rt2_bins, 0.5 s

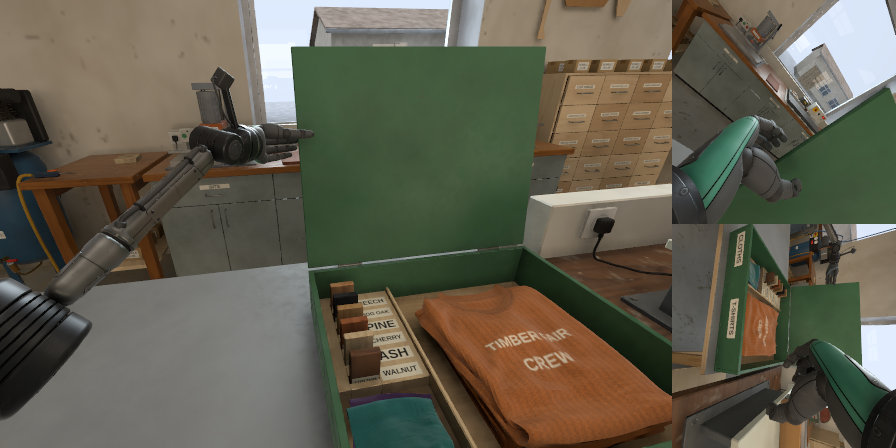R 343 -543 1135, 58 -26 -77, 41 91 1, 40, tips 15 9 124, 15 84 125, 6 44 74, -10 40 66, -21 39 59. L 811 186 1229, 64 -76 -7, -75 -64 15, 60, tips 15 -9 124, 21 -84 125, 4 -84 125, -13 -85 122, -28 -87 110. Base. Head 8 18. Camera 149 13 1331, 90 13 -42, 14 -99 -2

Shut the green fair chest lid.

0 128 128 128 128 128 128 151 128 128 128 128 128 128 128 128 128 128 128 128 128 128 128 132 116 128 128 128 128 94 128 128 128 128 128 128 128 128 128 128 128 128 128 128 128 128 128 128 128 128
